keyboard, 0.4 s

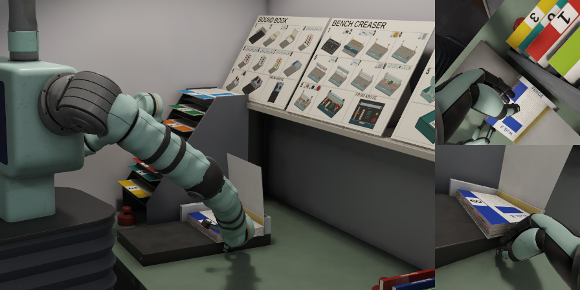R 31 662 1803, -32 81 48, 50 -29 82, 5, tips 13 30 105, 18 48 105, 3 48 105. L -117 452 1949, 75 51 42, 51 -85 12, 12, tips 13 -27 105, 18 -51 105, 3 -51 105. Base. Camera 1507, 0 20 98, 100 0 0

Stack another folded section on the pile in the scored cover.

R> z6 L> a15 r68 w45 i2 l2 x1
